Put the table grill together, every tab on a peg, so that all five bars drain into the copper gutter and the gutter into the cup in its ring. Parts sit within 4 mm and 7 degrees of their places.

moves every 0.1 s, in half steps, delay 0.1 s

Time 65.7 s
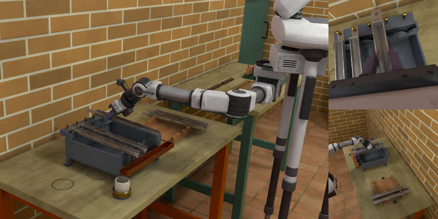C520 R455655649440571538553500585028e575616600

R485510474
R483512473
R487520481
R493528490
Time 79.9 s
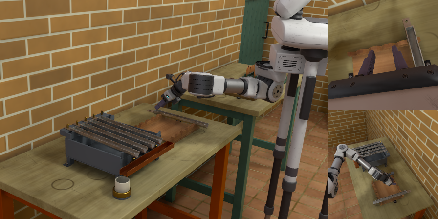C520 R508672743442574536553500585040e544608632

R544522572500500497500e464518580
R535520560e473512564
R526514546
R518510533
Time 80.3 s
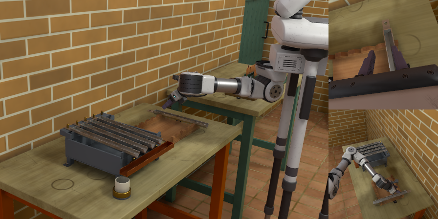C520 R517677758443574535553500585040e535614651

R510504517
hold
hold
R497516500
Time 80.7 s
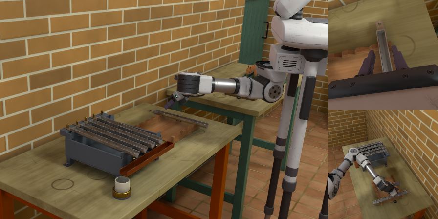C520 R518677760443574535553500585040e535615654

R493534502
R492548504
R492550504
R495546504e497522508
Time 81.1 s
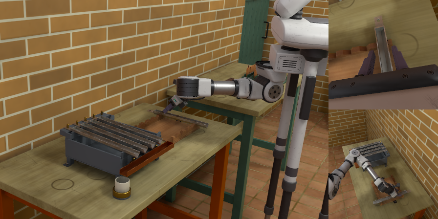C520 R517685761443574536553500585040e534619654

R493534502
R497518500
R500506500
hold
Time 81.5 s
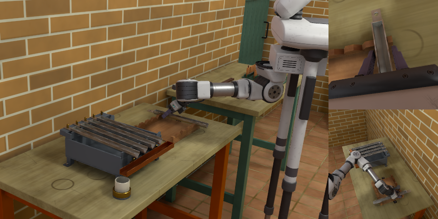C520 R516691762443574536553499585040e534623656

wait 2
R500498500500502500478
hold
R500500500500500500500
hold
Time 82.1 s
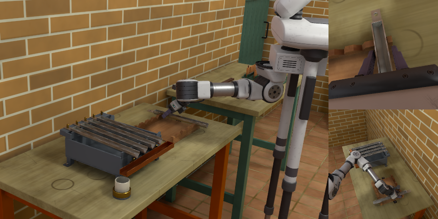C520 R516690762444574536554500584040e534623656

hold
hold
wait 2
R500482500
R497462498
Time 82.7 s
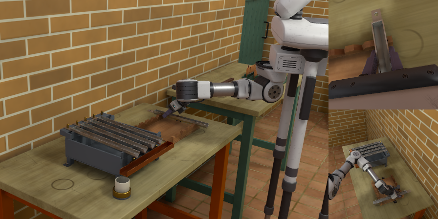C520 R516690761444574536553500585028e534623656

R489442482
R480434463
R468444439500500500500e526454427
R458460419502500501500e538460411
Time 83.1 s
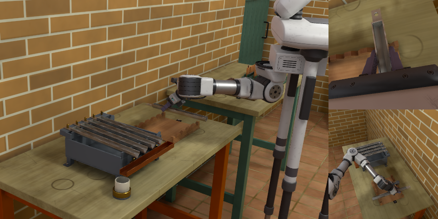C520 R513679756443574536553500585028e535616650

R451470407e547468406
R450474406e552468409
R450474406500500500500e555470419
R450474406e557470425
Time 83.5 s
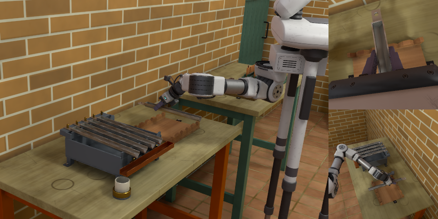C520 R503673738443573537554499584028e545609632

R451472407e559470434
R451474407499498502500e558468441
R451474405e558468448
R451474405500500500500e558466455
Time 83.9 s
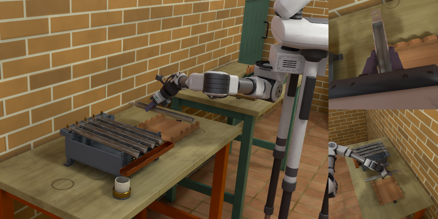C520 R493667718442573537553500585028e557603617

R451472407500500500500e553464465
R451474407502500501500e550470469
R451474407e546472474
R453474406
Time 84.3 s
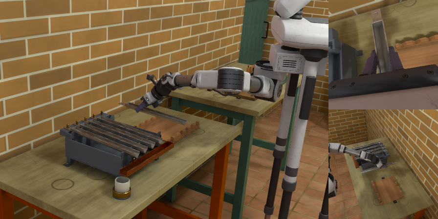C520 R483662698442572538553499585028e568596609

R455474410499500502500
R457476416
R462480430
R470484443
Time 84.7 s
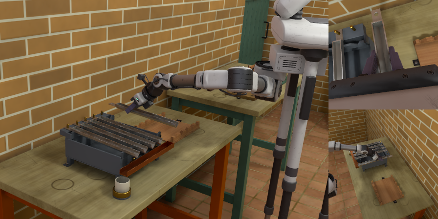C520 R473657680441571538554500584028e576595604

R478488456
R485492467
R491494481
hold
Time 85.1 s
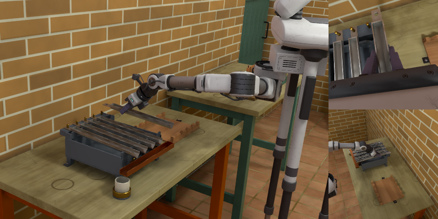C520 R469655672441571538554500584028e578599602

hold
R502500501500500500500
hold
R501500498
R494500491
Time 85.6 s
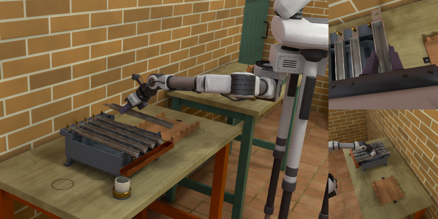C520 R469655672441571538554500584028e578599602

R489504482
R485508474501500498500
R486514472
R488522479
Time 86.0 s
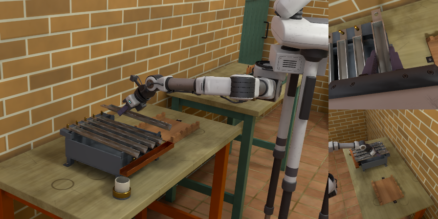C520 R467656668441571538554499584028e578601601

R494528488
R498528496
R501526498
R502520501
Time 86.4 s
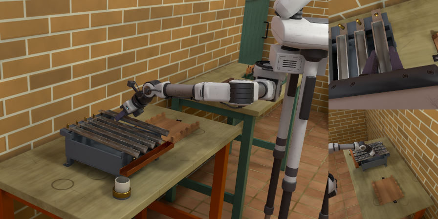C520 R465661665441571538554499584028e577606600

R500514500
R500508500
hold
hold
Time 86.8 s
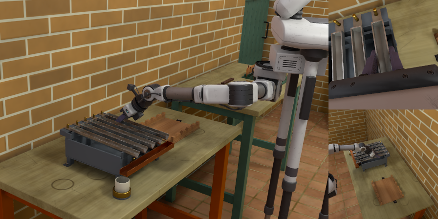C520 R465664665440571538553499585028e577607600

R502502501500500500512
R502500501
hold
hold
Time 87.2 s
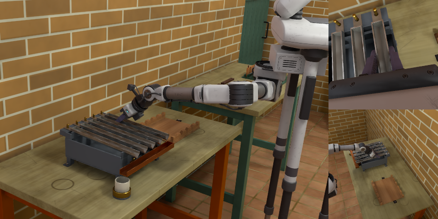C520 R465664665440571538553500585028e577607600

hold
hold
hold
hold
R501484498
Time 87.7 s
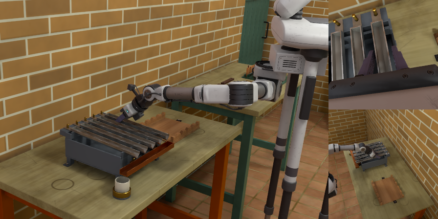C520 R465664666440571538553499585040e577607600

R501466498
R505442496
R510424493
R525412483
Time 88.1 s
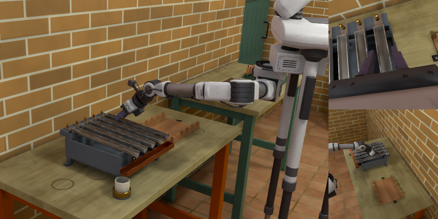C520 R465658665440571538553499585040e578604600

R538412476
R547418470
R548428468
R543440472
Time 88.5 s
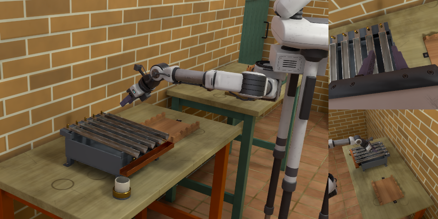C520 R474638660440571538553500585040e590595597

R537450477
R527462483
R519472487
R509486494
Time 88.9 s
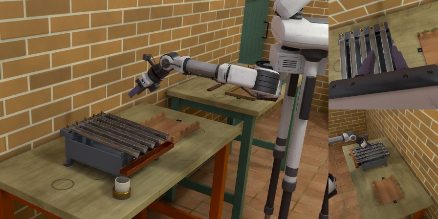C520 R481629656440571538553500585040e597593595

hold
R500500500
R500500500
hold
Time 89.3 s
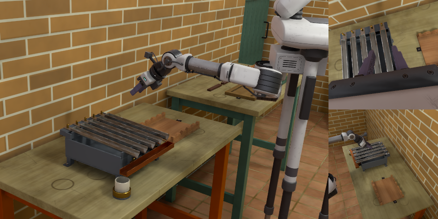C520 R482627655440571538553500585040e598593595

hold
hold
hold
hold
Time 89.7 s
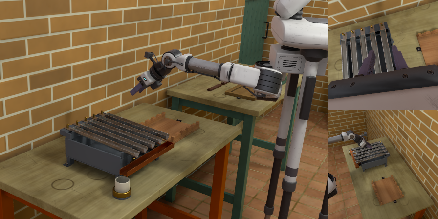C520 R482627655440571538553500585040e598593595

hold
hold
hold
hold
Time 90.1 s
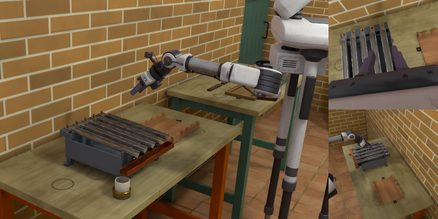C520 R482627655440571538553500585040e598593595

done
